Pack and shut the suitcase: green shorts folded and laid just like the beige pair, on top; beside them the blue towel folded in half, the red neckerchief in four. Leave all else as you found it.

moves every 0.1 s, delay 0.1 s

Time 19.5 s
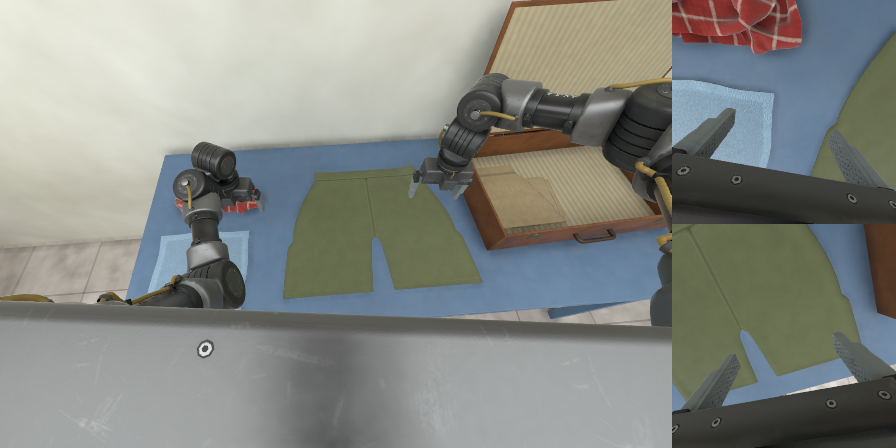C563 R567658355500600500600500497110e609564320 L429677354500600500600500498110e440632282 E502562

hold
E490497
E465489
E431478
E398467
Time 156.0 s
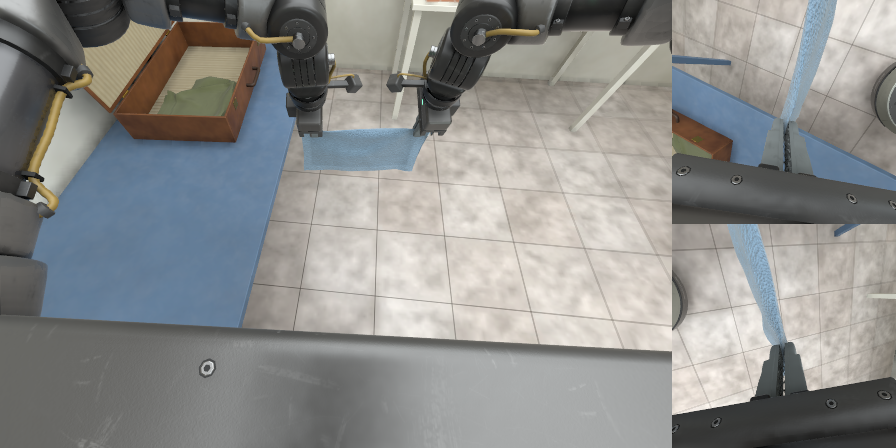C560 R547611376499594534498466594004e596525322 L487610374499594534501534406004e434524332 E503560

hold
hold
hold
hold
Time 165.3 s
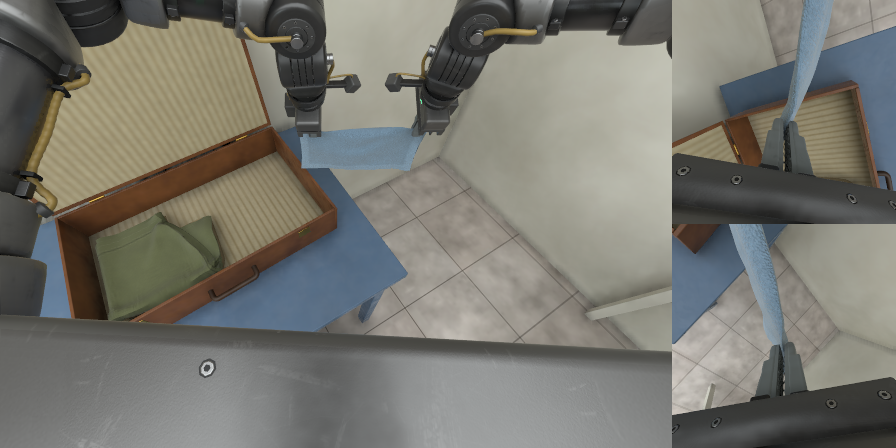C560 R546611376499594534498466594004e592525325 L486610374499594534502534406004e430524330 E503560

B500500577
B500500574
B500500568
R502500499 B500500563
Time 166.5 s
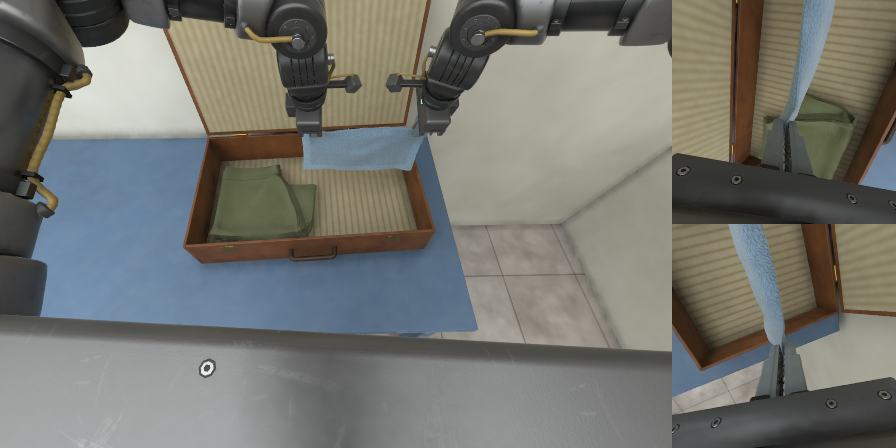C560 R547611376499594534498466594004e596525323 L487610374499594534502534406004e434524331 E503560

R501500500
hold
hold
hold
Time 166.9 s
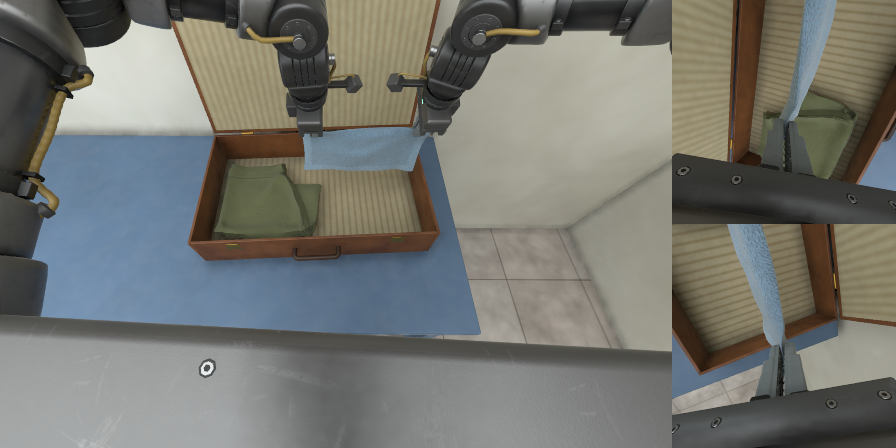C560 R547611376499594534498466594004e596525322 L487610374499594534502534406004e434524332 E503560

hold
hold
hold
hold
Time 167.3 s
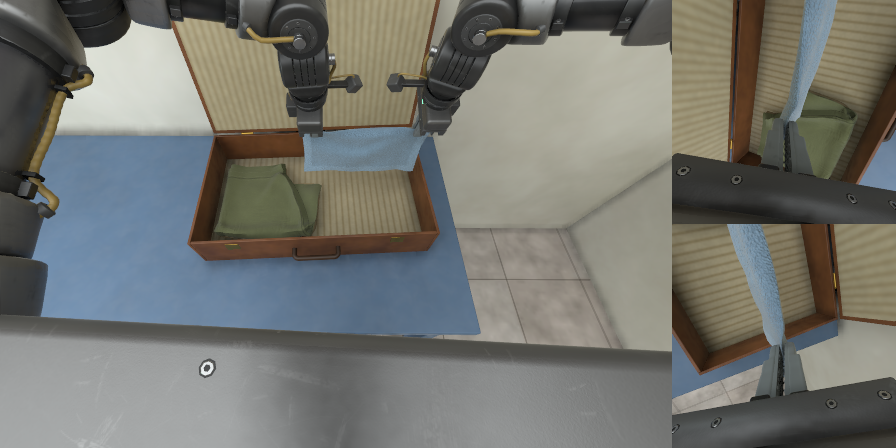C560 R547611376499594534498466594004e596525322 L487610374499594534502534406004e434524332 E503560

hold
hold
hold
hold
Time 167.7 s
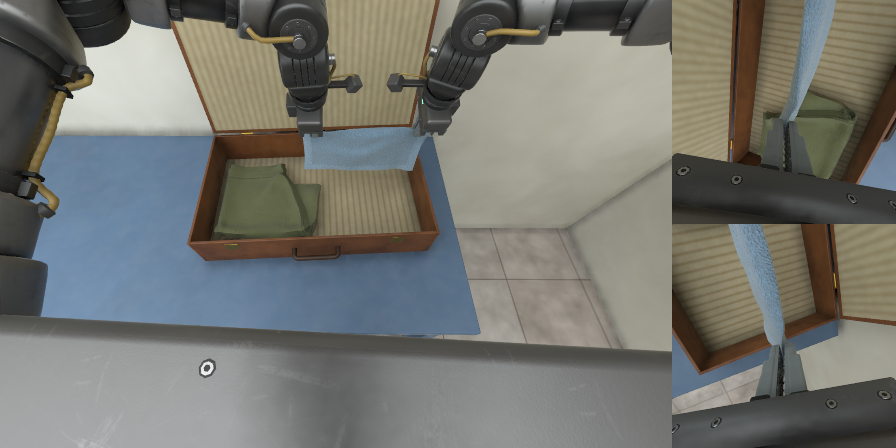C560 R547611376499594534498466594004e596525322 L487610374499594534502534406004e434524332 E503560

hold
hold
hold
hold
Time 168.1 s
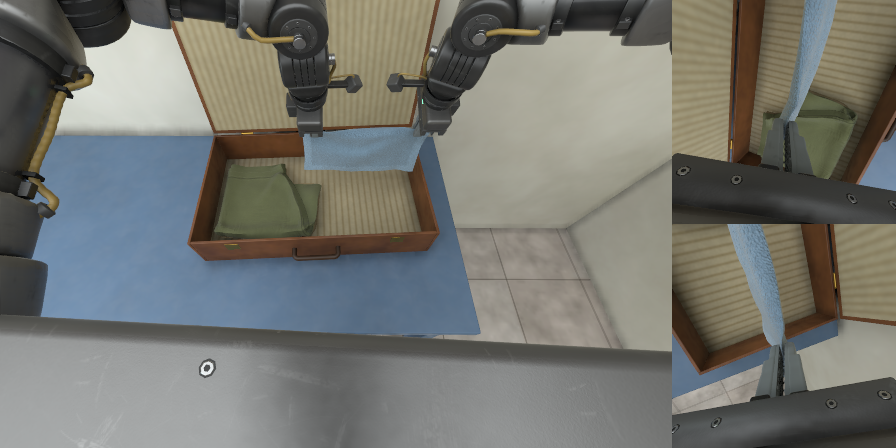C560 R547611376499594534498466594004e596525322 L487610374499594534502534406004e434524332 E503560

hold
hold
hold
hold
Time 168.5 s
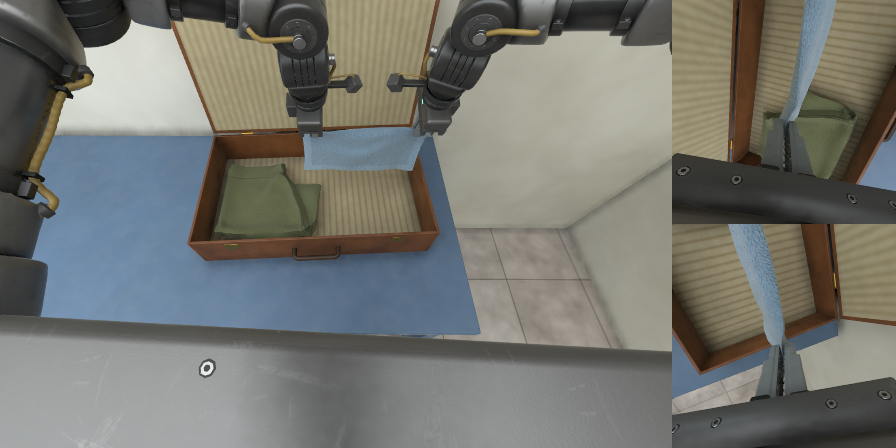C560 R547611376499594534498466594004e596525322 L487610374499594534502534406004e434524332 E503560

hold
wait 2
R501501502 L501501502
R501503505501500500500 L501503504501500500500
R502506508 L502506507
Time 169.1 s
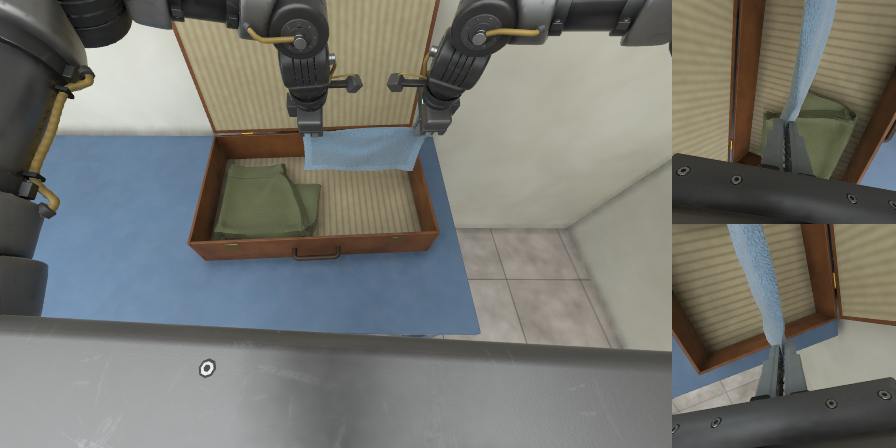C560 R547611377499594534498466594004e596526323 L487611375499594535501535406004e435525332 E503560

R503508511502499500500 L502508510502499500500
R503509514503499500500 L503510513503499500500
R503510515503499500500 L504510514503499500500
R503511515503499500500 L504511514503499500500
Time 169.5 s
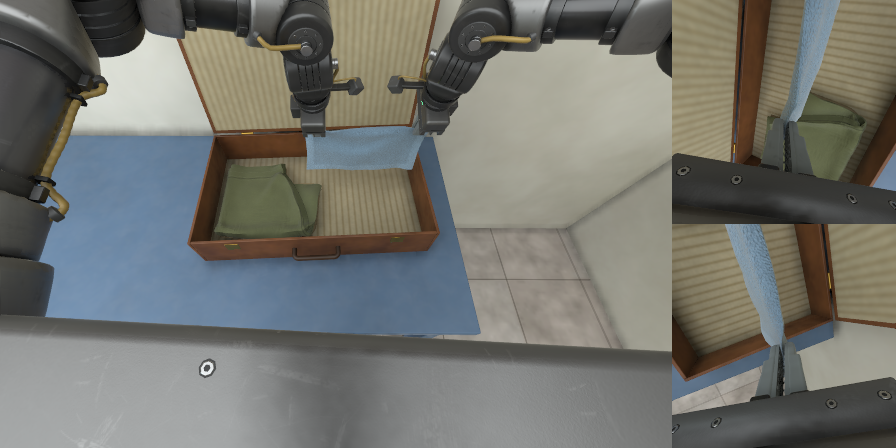C560 R548614382499593537498463593004e596528323 L488614379499593537502537407004e436527332 E503560

R503511516503499500500 L503510515503499500500
R503510516503499500500 L502511515503499500500
R502510516503499500500 L502511516503499500500
R502510516503499500500 L502511515503499500500
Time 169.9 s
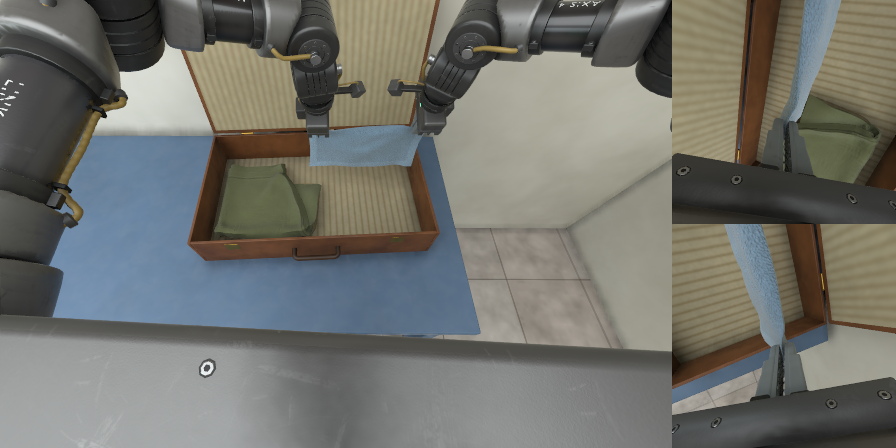C560 R549619388498592540497460592004e595532324 L489619385498592540503540408004e440531333 E503560

R502511516503500500500 L502510515
R502511516503500500500 L502510515503499499500
R502510516503499500500 L502510516503499500500
R502510516503499500500 L502511515503499500500
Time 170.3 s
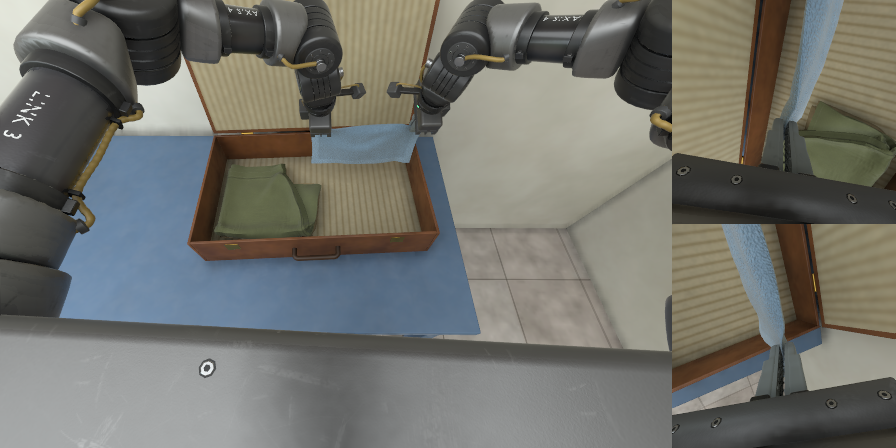C560 R550623395498590543496457590004e593537325 L490623392498590543504543410004e443536334 E503560

R502510516504499499500 L502510515503500500500
R502511516 L502510515504500500500
R502510516503500500500e491507503 L501511516503499500500
R501509517504500500500e492507502 L501510516503499500500
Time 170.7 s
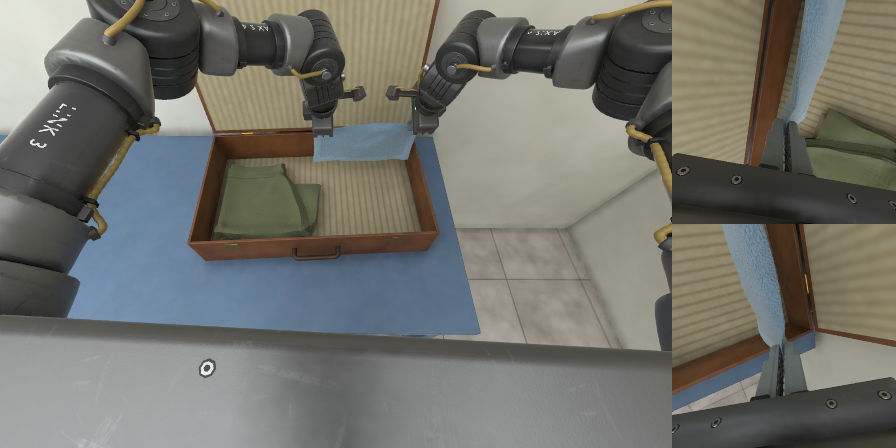C560 R551628402498589546495454589004e590542327 L491628398497588547504547412004e446541334 E503560

R501510516504499500500 L501510516503499500500
R502511516503499500500 L501510516504499500500
R501510517503500500500 L502510516504500500500
R501509518504500500500 L501510517504500500500
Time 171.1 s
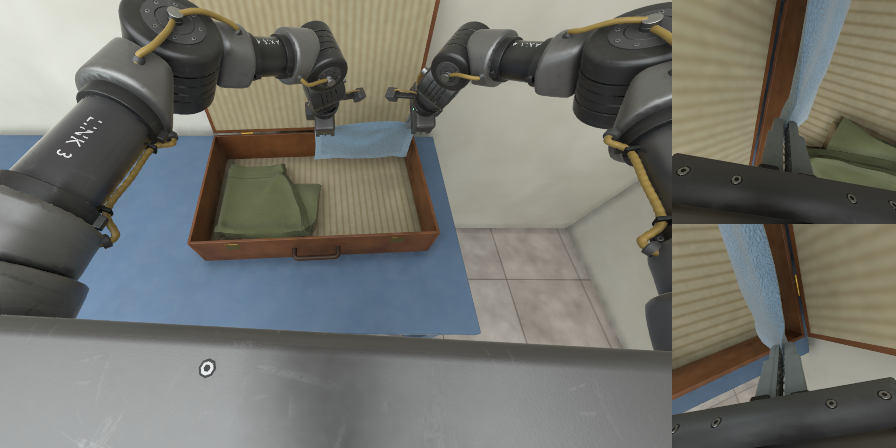C560 R551633409497587550495450586004e585547328 L492633406497586550505551414004e452547334 E503560

R500509518504500500500 L499508518504500500500
R499509518504500500500 L499509518504500500500
R498509518504500500500 L499508518504500500500
R498509517505500500500 L499510517504500500500
